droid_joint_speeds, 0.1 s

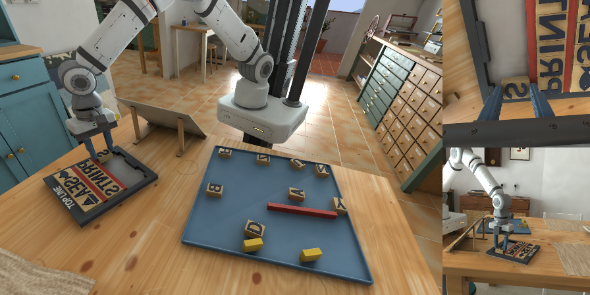R joints 17 46 85 0 49 -104, 648 -180 46, 0 0 -100, 100 -4 0, 41. Torso joints 422. Base. Camera 865 386 460, -68 -43 -59, -58 81 8

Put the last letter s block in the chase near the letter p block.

[0.00, 0.08, -0.10, 0.00, 0.02, 0.00, 0.72, 0.000, 0.000, 0.000, 0.00]
